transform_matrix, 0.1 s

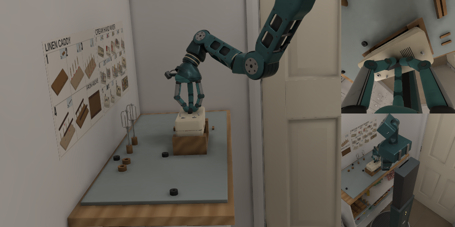R 451 -242 142, -1 13 -99, -87 -49 -6, 11, tips 0 -14 152, 11 6 150, -13 8 152. Base. Camera 311 1291 527, 13 -96 -25, -99 -12 -8
matrix: 0.494 -0.870 -0.009 0.451 -0.861 -0.490 0.133 -0.242 -0.120 -0.058 -0.991 0.142; gripper: 0.011; thumb: 0.000 -0.014 0.152; index: 0.011 0.006 0.150; middle: -0.013 0.008 0.152
base: 0.000 0.000 0.000

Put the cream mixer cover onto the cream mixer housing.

matrix: 0.494 -0.869 -0.008 0.452 -0.861 -0.491 0.132 -0.242 -0.119 -0.058 -0.991 0.140; gripper: 0.000; thumb: 0.000 -0.014 0.151; index: 0.010 0.006 0.150; middle: -0.012 0.008 0.152
base: 0.000 0.000 0.001
